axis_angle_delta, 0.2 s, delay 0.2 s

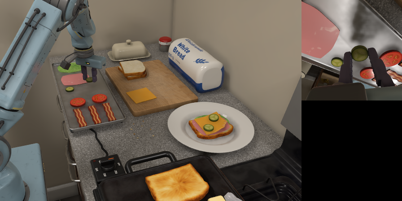R 383 395 63, 0 1 -100, 74 -67 0, 28. Base. Camera 226 -695 626, 30 80 -52, 94 -35 1

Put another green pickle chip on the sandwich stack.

position: 4.7 -5.5 1.8; rotation: -0.22 -0.04 -0.97 0.4; gripper: 2.8
base: 0.0 0.0 0.0
